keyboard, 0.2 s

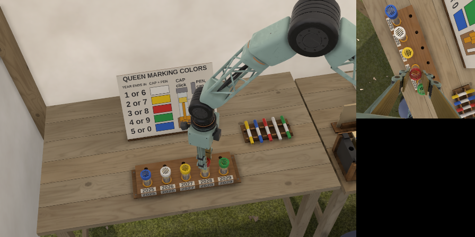R 22 1396 934, 1 100 1, 36 -1 93, 41. Base. Camera 1540, -5 77 64, 100 6 0

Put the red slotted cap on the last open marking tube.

> a1 f4 s1 x20
